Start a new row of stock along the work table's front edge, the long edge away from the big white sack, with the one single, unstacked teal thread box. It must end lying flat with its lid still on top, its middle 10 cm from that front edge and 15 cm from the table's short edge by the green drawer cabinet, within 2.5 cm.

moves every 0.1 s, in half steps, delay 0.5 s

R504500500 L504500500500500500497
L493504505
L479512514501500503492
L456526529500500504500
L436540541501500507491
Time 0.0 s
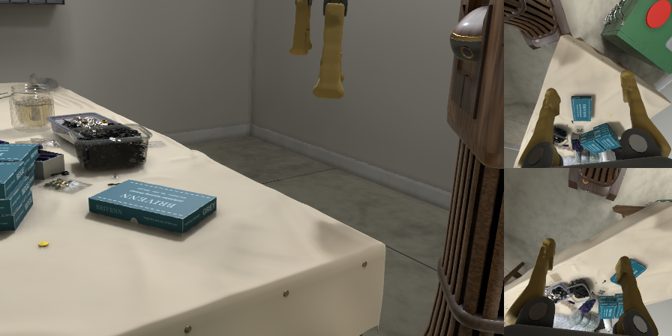C517 R525518496500600500483500401100e567450559 L525520403500600500483500401100e578416434

L421552551501500507500
L408560558503500508490
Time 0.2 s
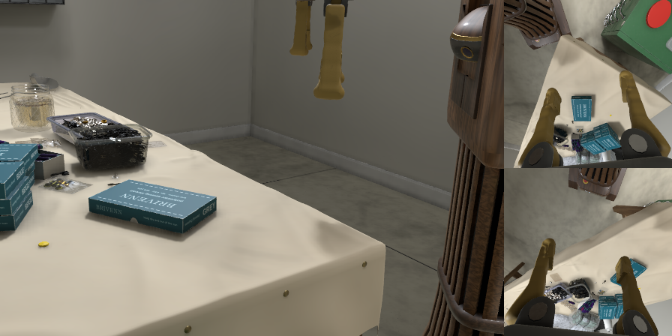C517 R525518496500600500483500401100e567450560 L525520403500600500483500401097e578416434

L401564563502498510500
L400566565502498510489e409592527
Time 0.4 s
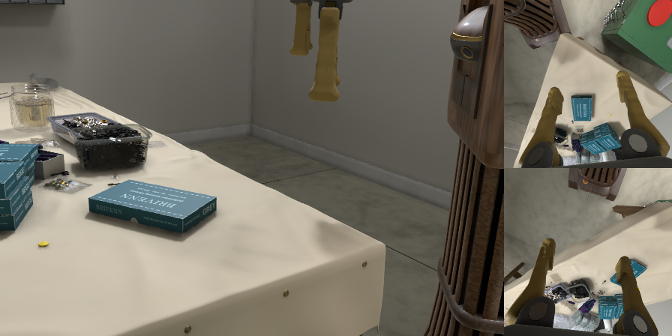C517 R525518496500600500483500401100e567450559 L523521404500600500483500401089e577416434

L399568567501498512500e413600531
L400570565502500513494e417606529
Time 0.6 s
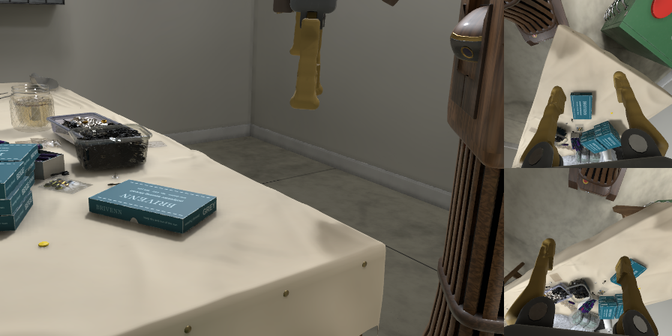C517 R525518496500600500483500401100e567450559 L517524407498600500483500401080e574418435

L401572563502500513500
L403574564503500511500
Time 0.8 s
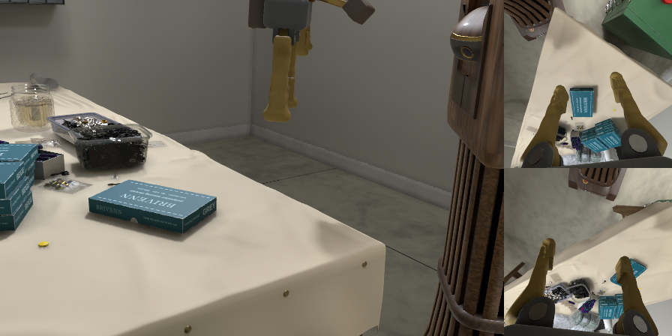C517 R525518496500600500483500401100e567450559 L510529412496600501483500401071e569422436

L404576563502500510500
L407580562502500510500
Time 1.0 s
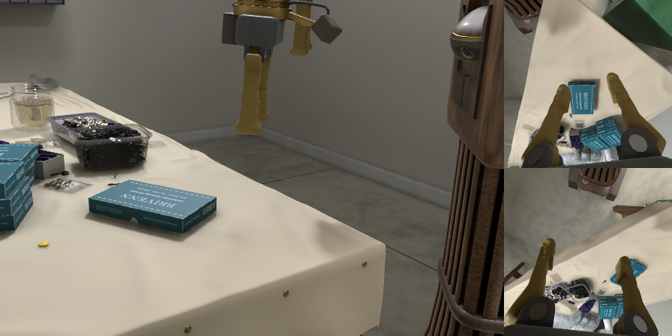C517 R525518496500600500483500401100e567450559 L501535417494600501484500401060e563427438

L415578555502500510500
L429574549502498510500
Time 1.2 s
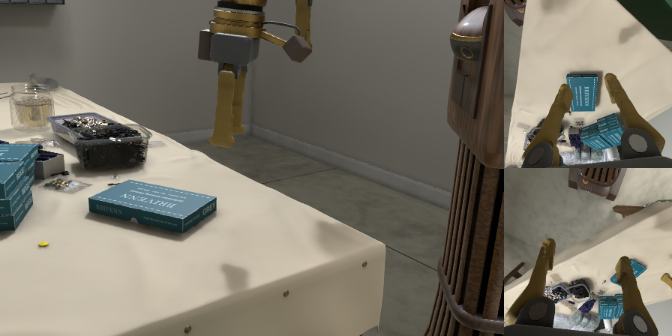C517 R525518496500600500483500401100e567450559 L493540422491600501484500401055e558434440

R504498500 L446562537
L463548528
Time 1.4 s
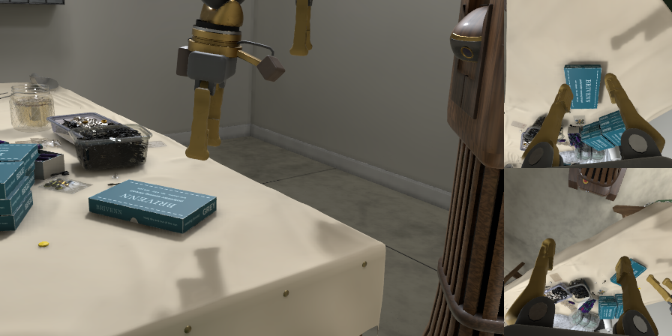C517 R525518496500600500483500401100e567450559 L485546427489599502484500401055e553441442

L478532516
hold
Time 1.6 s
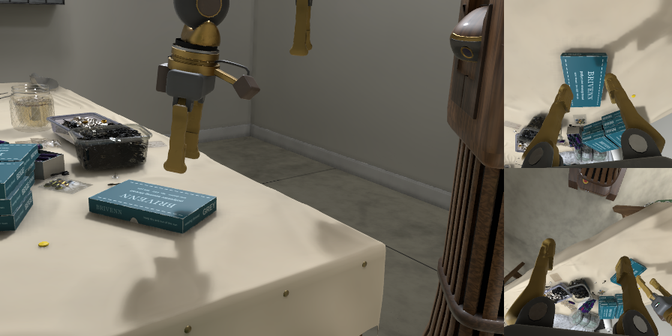C517 R525518496500600500483500401100e567450559 L477553432487599502484500401055e548449444

hold
hold
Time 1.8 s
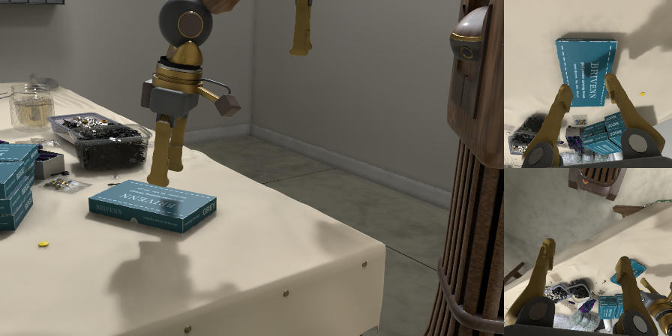C517 R525518496500600500483500401100e567450559 L471559436485599502485500401055e544457444

hold
hold
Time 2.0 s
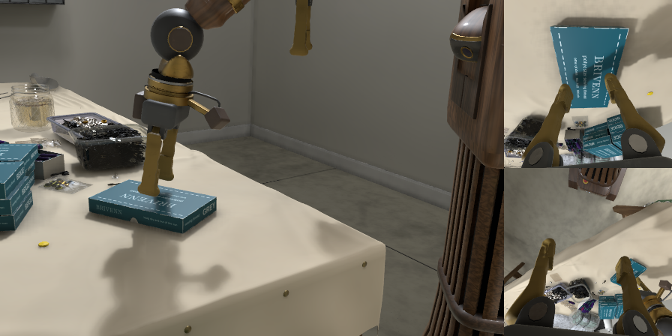C517 R525518496500600500483500401100e567450560 L467563439484599502485500401055e542464445

hold
hold
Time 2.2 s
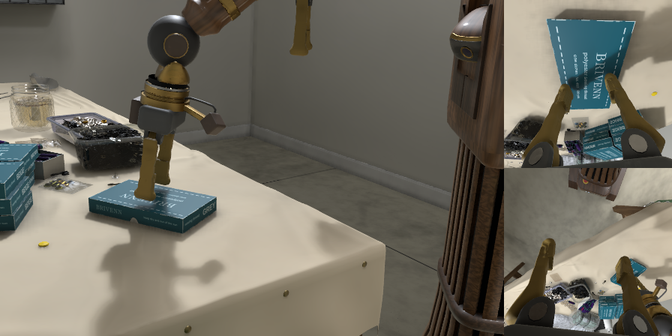C517 R525518496500600500483500401100e567450560 L466565439484599502485500401055e542466445

L507494499
hold
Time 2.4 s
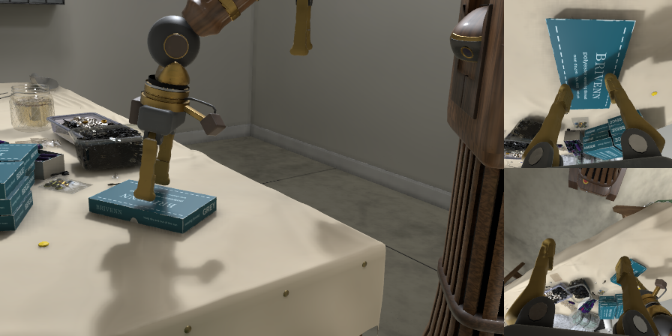C517 R525518496500600500483500401100e567450560 L466565439484599502485500401055e542467445

hold
hold
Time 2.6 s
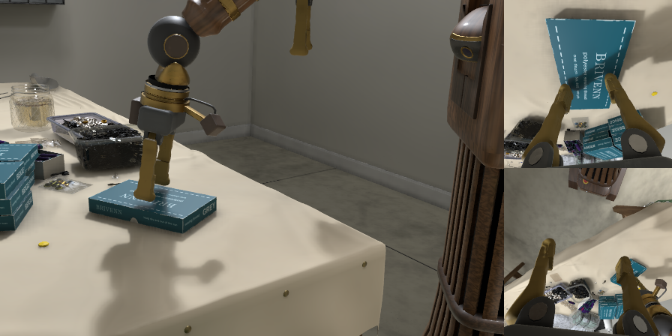C517 R525518496500600500483500401100e567450560 L466565439483599502485500401055e542467445

hold
L505500498
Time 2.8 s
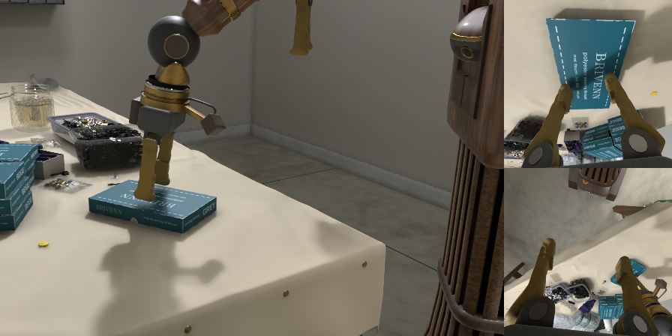C517 R525518496500600500483500401100e567450560 L466565439483599502485500401055e542467445

L505504498
L505510498
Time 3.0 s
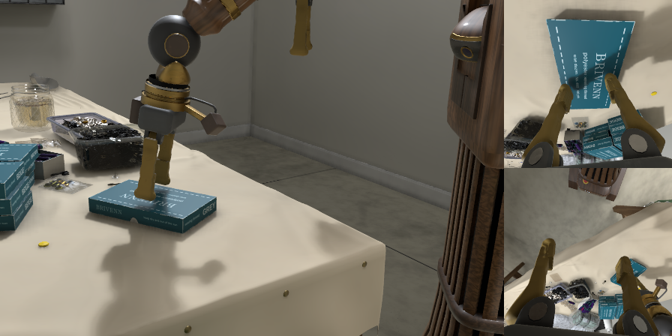C517 R525518496500600500483500401100e567450560 L466565439483599502485500401055e542466445

L505510498502500501500
L505510498
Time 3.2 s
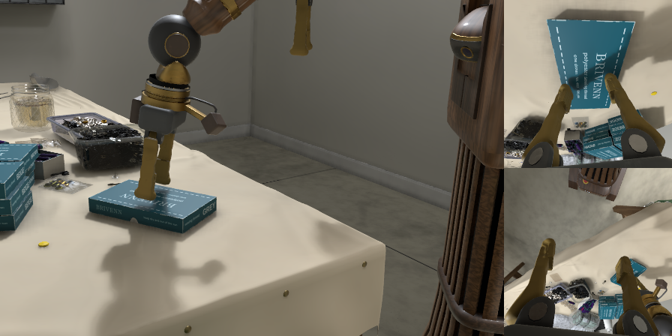C517 R525518496500600500483500401100e567450560 L466565439483599502485500401055e542466445

L505510498
R504500500 L505496498
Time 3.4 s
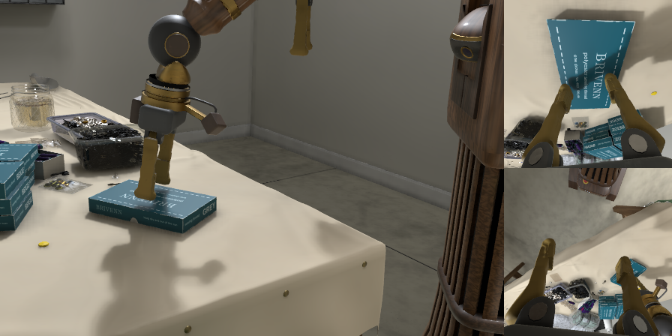C517 R525518496500600500483500401100e567450560 L466565439483599502485500401055e542466445

hold
hold
